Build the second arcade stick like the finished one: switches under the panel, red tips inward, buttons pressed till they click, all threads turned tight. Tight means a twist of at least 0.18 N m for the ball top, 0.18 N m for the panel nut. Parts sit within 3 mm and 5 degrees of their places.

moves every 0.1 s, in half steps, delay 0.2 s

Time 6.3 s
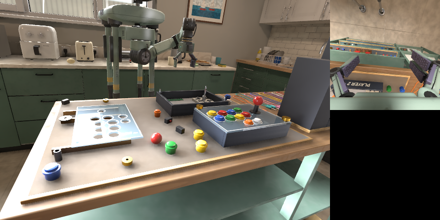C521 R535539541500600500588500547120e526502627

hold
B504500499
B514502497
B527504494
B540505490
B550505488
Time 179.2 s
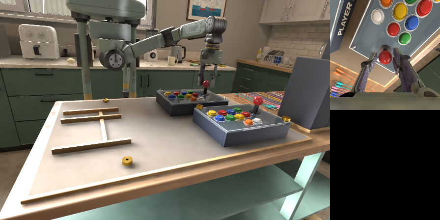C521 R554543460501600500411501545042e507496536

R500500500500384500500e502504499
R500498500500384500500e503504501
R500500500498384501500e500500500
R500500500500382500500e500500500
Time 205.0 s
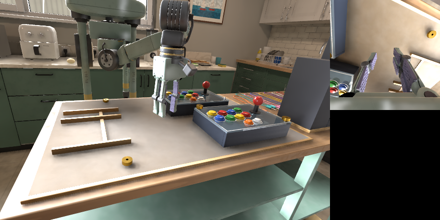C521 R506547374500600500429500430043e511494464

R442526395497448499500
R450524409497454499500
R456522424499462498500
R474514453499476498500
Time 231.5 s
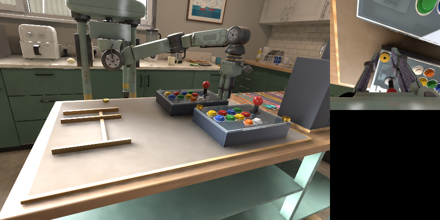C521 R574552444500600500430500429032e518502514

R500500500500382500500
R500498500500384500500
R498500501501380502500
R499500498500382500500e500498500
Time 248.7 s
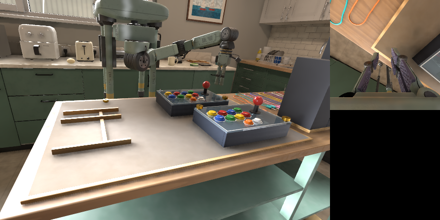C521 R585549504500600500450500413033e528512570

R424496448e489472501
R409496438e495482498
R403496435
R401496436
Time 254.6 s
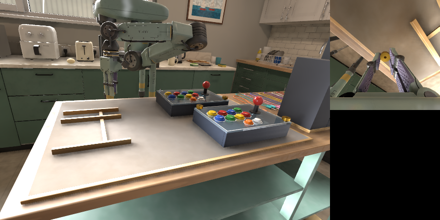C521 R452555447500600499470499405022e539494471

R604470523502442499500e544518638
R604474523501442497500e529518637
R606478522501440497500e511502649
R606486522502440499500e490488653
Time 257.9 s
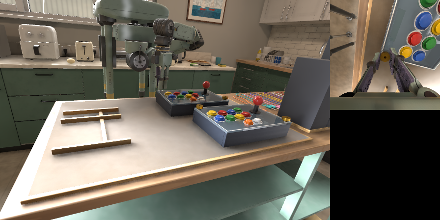C521 R500549458501600500562499421022e545498535

hold
R498502496
R497502495
R499502494
R501502493
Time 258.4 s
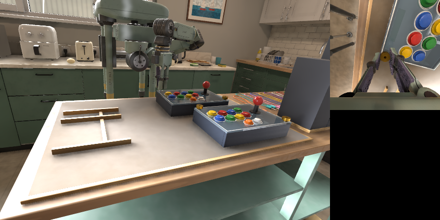C521 R500549458501600500562500421022e545498535

R503504496
R504504498
R503504501
R501504502
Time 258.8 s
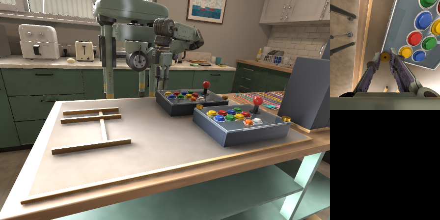C521 R500549458500600501562500421022e545498535

R499502503
R496500502
R495500498
R495500496
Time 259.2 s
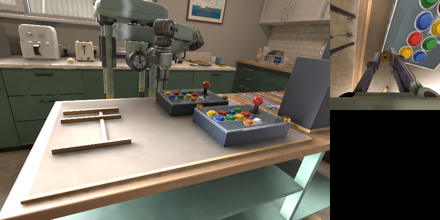C521 R500550458500600500562500421022e545498536

hold
R501498497
hold
hold
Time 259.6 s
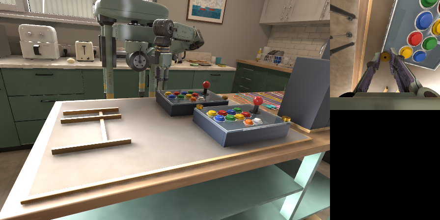C521 R500550458501600500562500421022e545498535

R499500498
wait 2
R499508498
R499514498500508500500
R499512498500548500500e521540484
R499504498500592500500e522544481
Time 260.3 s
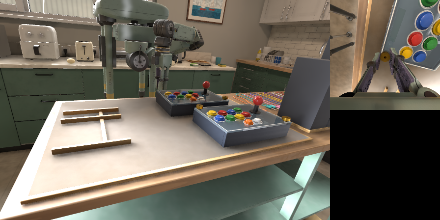C521 R500551458501600500561500421022e545498536

R499504498501614502500e518540483
R499504498501618502500e511522494
R499504498500618500500e506514494
R499504498500618500500e504508498
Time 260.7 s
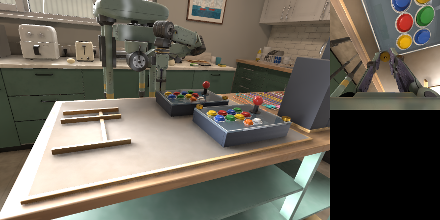C521 R500551458501600500498500400022e548505533

R499504498501616502500e501502502
R499504498501618502500e500500500
R498504496501616502500e502502499
R498504496500618500500e500500500
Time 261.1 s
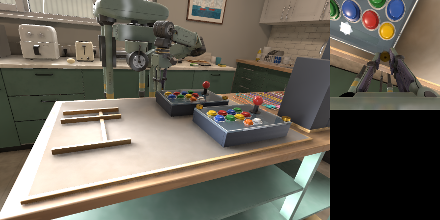C521 R500551458501600500416501446022e549507532

R498504496500618500500e503508494
R498504496501616502500e504508495
R498504496501618502500e500498500
R498504496500618500500e500498500
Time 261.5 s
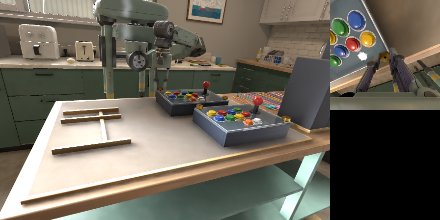C521 R500551458501600500402501520022e549507532

R498504496500616500500e501500497
R498504496501616502500e501500497
R498504496500616500500e501502497
R498504496500616500500e501502497
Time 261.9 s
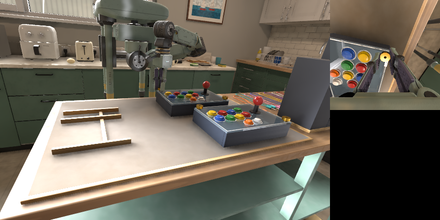C521 R501552458501600500453500588022e549507532

R498504496501616502500e498494501
R498504496500620500500e502502499
R498504496500618500500e503506494
R498504496500616500500e503504496
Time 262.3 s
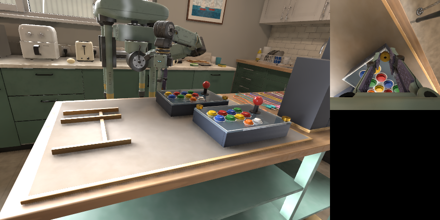C521 R500552458500600500538500593022e549507532

R498504496500616500500e500498500
R499504498500618500500e503508496
R499504498500618500500e505514493
R499504498500612500500e510530481
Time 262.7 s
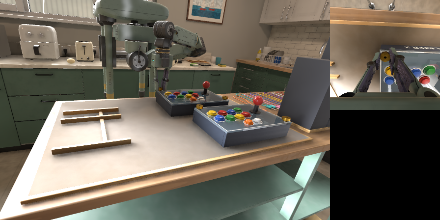C521 R500552458500600500598500521022e549508531

R499504498500566500500
R499504498500526500500
hold
hold
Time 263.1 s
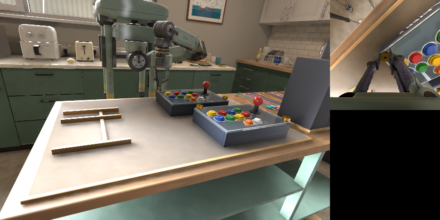C521 R500552458500600500595500469022e551512529

R500500500
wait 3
R499502498500468500510
R498502496500430500500
R499502498500404500500e476438527
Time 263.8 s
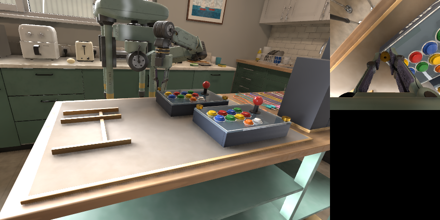C521 R500552458500600500595500468022e551513529

R500500500500392500500
R501500502500382500500
R502500499498382501500e475458521
R502498499498384501500e493492508
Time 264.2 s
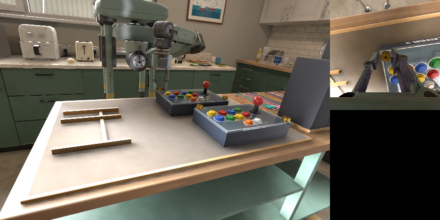C521 R500552457501600500594499533033e546501534

R502498499498382501500e503508501
R500500500500384500500e500500500
R498500501500382500500e496494502
R501500502500382500500e497496504
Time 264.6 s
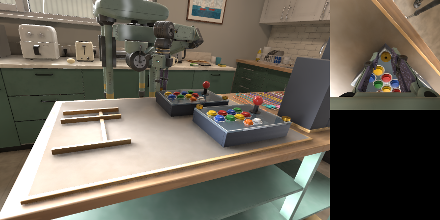C521 R500552457500600500533500594033e544496537

R501500502500382500500e499500503
R500500500500382500500e502504499
R500500500500380500500e504506498
R500500500500382500500e499498503
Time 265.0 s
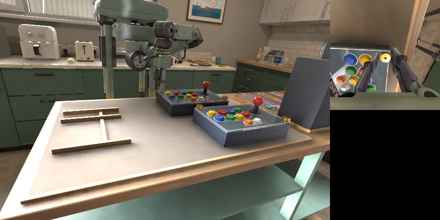C521 R500552458500600500448500585033e543495537

R498500501500382500500e496492505
R498500501500380500500e496496502
R500500500500382500500e500500500
R500500500500382500500e502502499
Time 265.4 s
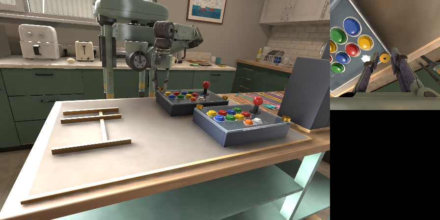C521 R500552458500600500401500512033e543495537

R500498500500382500500e504504498
R500498500500382500500e504506498
R500500500500384500500e503506496
R498500501500380500500e501502497
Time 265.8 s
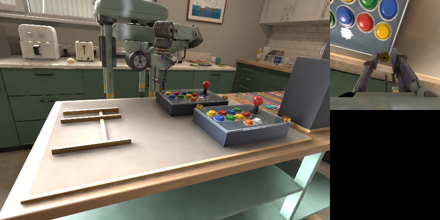C521 R500552458500600500428500430033e543495537

R497500499500380500500e494490501
R499500498500384500500e494488501
R502500499500390500500e493488504
R502500499500430500500e495492503
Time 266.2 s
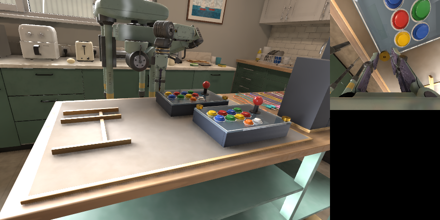C521 R500552458500600500519500402033e543494537

R500500500500474500500
hold
hold
R500500500500532500485
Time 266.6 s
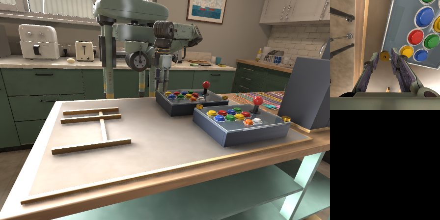C521 R500552458500600500558500419033e542493538

R500500500500566500500
R500500500500592500500e534562475
R500500500500610500500
R502500499500618500500e523550476
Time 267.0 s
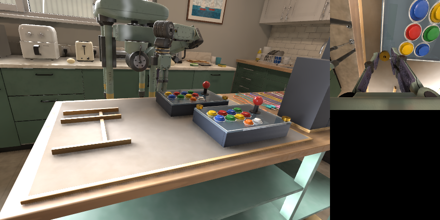C521 R500551458500600500537500407028e544497536

R501500497499618498500e507516492
R501500497499618498493e504510491
R500500496498620501500e503508496
R500500496498620501500e499500503
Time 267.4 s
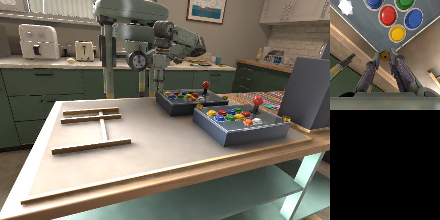C521 R500552458500600501455501411023e549507532

R500500496498616501500e497496504
R500500496500620500500e497492504
R498500496500616500500e501502497
R498500496499616503500e502508495
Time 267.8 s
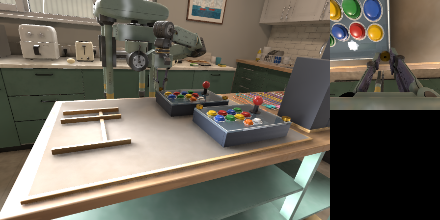C521 R500552458501600500400501491023e549507532

R497500495499618503500e500500500
R497500495498618501500e498496501
R498500496500618500500e500498500
R496500497500618500500e499496498
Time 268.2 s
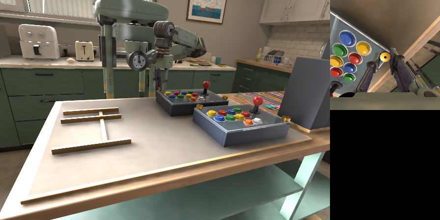C521 R501552458501600500423500563023e549508532

R496500497501618502500e500496500
R496500497501620502500e503504496
R496500497501620502500e503504496
R496500497501620502500e500496500
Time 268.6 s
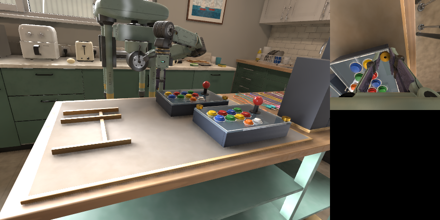C521 R501552458501600500511500599023e549508531

R496500497500618500500e497490504
R496500497500618500500e504504498
R497500499501620502500e503508494
R497500499501620502500e511530483
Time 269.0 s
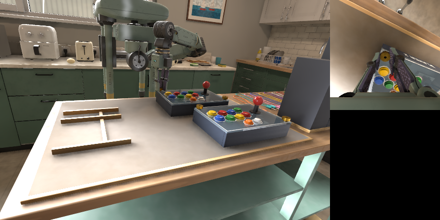C521 R500552458501600500584499554023e549508531

R497500499500608500500
R499500498500568500500
R499500498500526500500
hold
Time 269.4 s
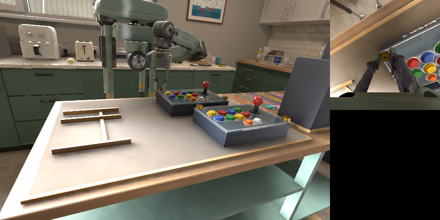C521 R500552458501600500597499475023e552516527

hold
R499500498500470500510e495478512
R499500498498438501509
R499500498498410501500e479442532
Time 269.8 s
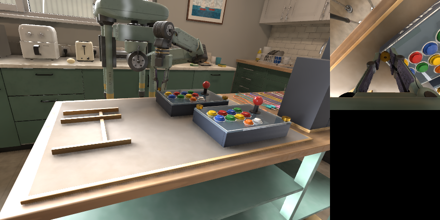C521 R500552458501600500595499470023e552516526

R500500500500390500500
R502498499500382500500e466424534
R502498499500382500500
R500500500500382500500e479460520
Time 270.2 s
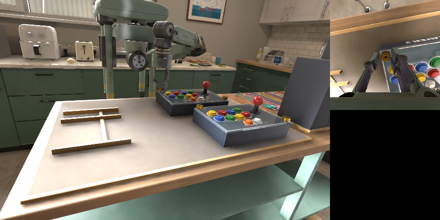C521 R500552457501600500595499532032e548505532

R501500502498382501500e493494508
R501500502498382501500e500506504
R500500500500384500500e502504499
R500500500500380500500e502502499
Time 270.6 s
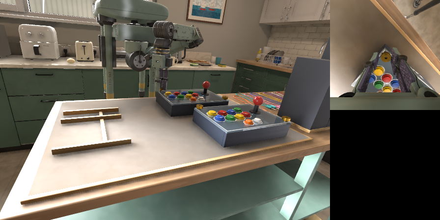C521 R500552457500600500525500597032e543495537

R500500500500380500500e500500500
R500500500500384500500e497496504
R500500500500382500500e497496504
R501500502500384500500e499500503
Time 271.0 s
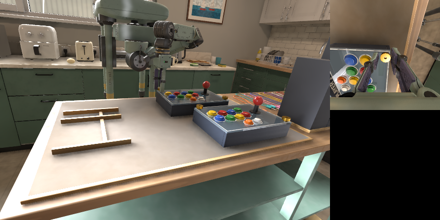C521 R500552458500600500449500586032e543495537

R499500503500380500500e503504501
R498500501500382500500e502502499
R499500498500382500500e500500500
R500500500500382500500e500500500
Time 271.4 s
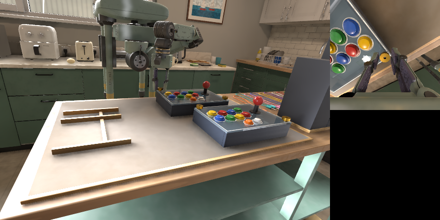C521 R500552458500600500401500515032e543495537

R500500500500382500500e500500500
R500500500500382500500e501502497
R500500500500382500500e499500498
R499498498500384500500e497494499
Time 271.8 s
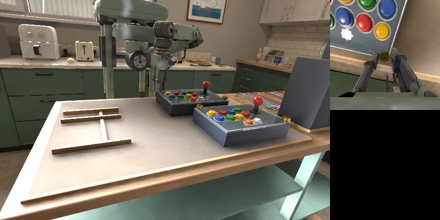C521 R500552458500600500426500432032e543495537

R500500500500382500500e497496499
R500500500500380500500e496494502
R500500500500390500500e499498498
R500500500500430500500e503504496
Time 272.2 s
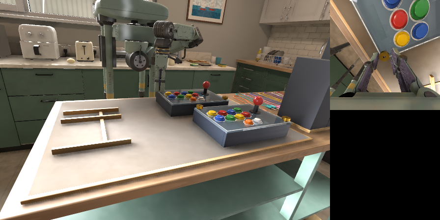C521 R500552458500600500507500400032e543495537

R500500500500478500500
hold
R500500500500500500500
hold
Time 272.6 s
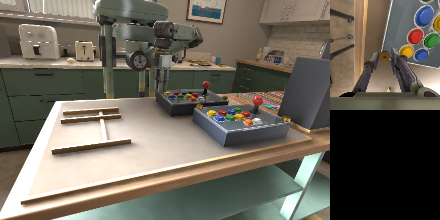C521 R500552458500600500556500417032e543495537

R500500500500506500486
R500500500500530500500
R500500500500560500500
R500500500500588500500e530560475
R502500499500608500500
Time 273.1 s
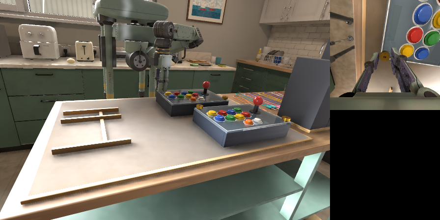C521 R500552458500600500548500412028e544496536

R501500497500618500500e520544478
R501500497500618500493e504506495
R501500497498618501500e497496504
R500500496498618501500e502504499
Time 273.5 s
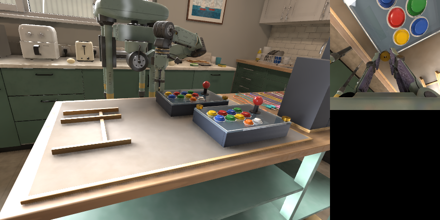C521 R500552458500600501464501407023e549508531

R500500496498618501500e503508496
R498500496498618501500e500502500
R498500496498618501500e497496504
R498500496498618501500e498498501
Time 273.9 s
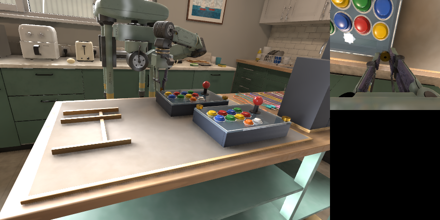C521 R500552458501600501409501460023e549508531

R498500496498620501500e499502498
R498500496500620500500e500498500
R498500496501618502500e501500497
R498500496501616502500e501500497
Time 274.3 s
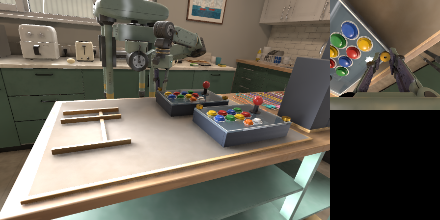C521 R501552458501600500411501545023e549508532

R496500497499618503500e498498501
R496500497498620501500e496494502
R496500497500620500500e503504496
R496500497500618500500e503506494
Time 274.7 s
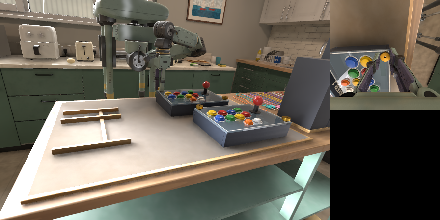C521 R501552458501600500479500598023e549508532

R496500497501618502500e500496500
R496500497501618502500e498492501
R497500499500618500500e499500498
R497500499500620500500e505514493
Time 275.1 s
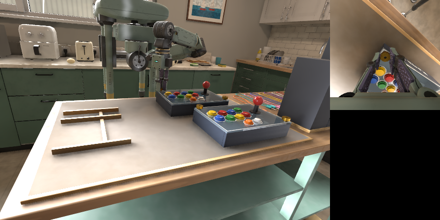C521 R500552458501600500564499577023e549508531

R497500499500620500500e514540476
R499500498500612500500
R499500498500568500500
R498500496500524500500
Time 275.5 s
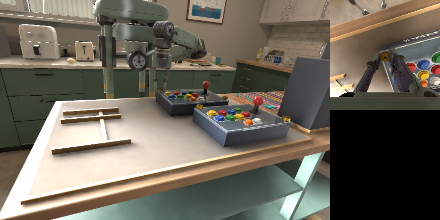C521 R500552458501600500600499499023e551512529

hold
hold
R500500500500500500500
hold
